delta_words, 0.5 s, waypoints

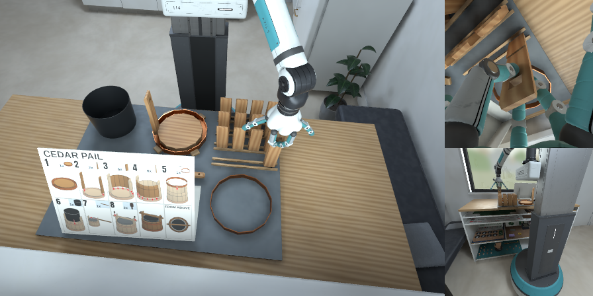R 187 688 493, 0 100 0, -10 0 -100, 7, tips 0 -13 146, 107 -35 134, 6 8 147, -6 8 146, -107 -35 134. Base. Camera 1704, 1 83 56, 100 -2 0

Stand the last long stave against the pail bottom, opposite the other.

R left 22 up 95 away 5 cw 14 close 7t500516490i487504508m491487491r508489491l507502506 B500500500
